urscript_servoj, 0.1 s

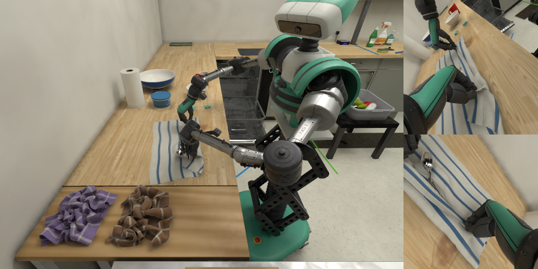R joints 60 45 -70 103 52 -70 36, 491 -124 953, -17 -7 -98, 92 34 -18, 0, tips 15 41 125, 23 49 125, 3 47 125, -13 47 122, -28 49 110. L joints 57 51 -68 97 96 -60 -51, 450 126 944, 0 0 -100, -10 100 0, 0, tips 14 -36 126, 22 -51 126, 3 -51 127, -13 -49 122, -28 -50 109. Torso joints 354. Base. Camera 397 856 1557, 2 -82 -57, -100 -2 -1
servoj([1.0398, 0.7877, -1.2148, 1.7974, 0.9126, -1.2136, 0.6211]) # right
rq_move(255) # right
set_thumb([0.015, 0.041, 0.125]) # right
set_index([0.023, 0.049, 0.125]) # right
set_middle([0.003, 0.047, 0.125]) # right
set_ring([-0.013, 0.047, 0.122]) # right
set_little([-0.028, 0.049, 0.110]) # right
servoj([0.9975, 0.8883, -1.1895, 1.6848, 1.6805, -1.0542, -0.8833]) # left
rq_move(255) # left
set_thumb([0.014, -0.036, 0.126]) # left
set_index([0.022, -0.051, 0.126]) # left
set_middle([0.003, -0.051, 0.127]) # left
set_ring([-0.013, -0.049, 0.122]) # left
set_little([-0.028, -0.050, 0.109]) # left
set_torso([0.354])
set_base([0.000, 0.000, 0.0000])

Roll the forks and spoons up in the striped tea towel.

servoj([1.0391, 0.7891, -1.2147, 1.7986, 0.9124, -1.2133, 0.6211]) # right
set_thumb([0.017, 0.061, 0.117]) # right
set_index([0.020, 0.038, 0.121]) # right
set_middle([0.004, 0.043, 0.123]) # right
set_ring([-0.013, 0.048, 0.122]) # right
set_thumb([0.017, -0.060, 0.117]) # left
set_index([0.020, -0.038, 0.120]) # left
set_middle([0.004, -0.045, 0.123]) # left
set_ring([-0.013, -0.047, 0.122]) # left
set_little([-0.027, -0.049, 0.109]) # left
